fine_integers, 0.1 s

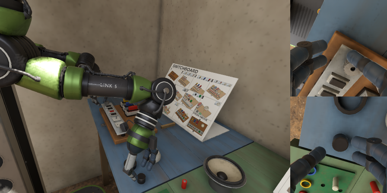R 243 -316 866, 0 0 -100, 94 34 0, 34, tips 0 -26 146, 12 25 146, -12 25 146. L 275 189 884, -1 0 -100, 94 35 0, 26, tips 0 20 145, 12 -23 146, -12 -23 146. Base. Camera 73 -599 1226, 49 79 -36, 85 -52 3
24314,-31593,86552,18044,25682,-36,3403,0,-2604,14554,1151,2496,14626,-1152,2521,14636,27503,18883,88446,-17905,-25735,23,2556,0,1969,14452,1151,-2329,14622,-1151,-2266,14643,0,0,0

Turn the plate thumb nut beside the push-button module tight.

24351,-31491,86570,18054,25698,-47,3392,0,-2530,14562,1151,2479,14626,-1152,2530,14630,29062,16261,88515,-18004,-25778,28,3146,0,2589,14558,1151,-2310,14615,-1151,-2276,14638,-7,14,8
